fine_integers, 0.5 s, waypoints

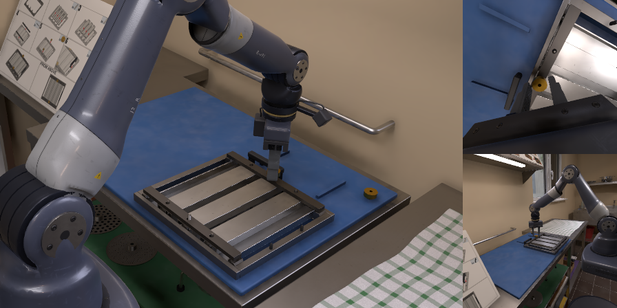R 558 31 70, 0 1 -100, -76 -65 -1, 35. Base. Camera -200 -623 694, 60 61 -51, 73 -68 5
55835,3058,6958,-28507,13017,24,3497,0,0,0

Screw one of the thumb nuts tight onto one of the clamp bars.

55891,3029,6944,-31197,3400,83,1597,3,4,0
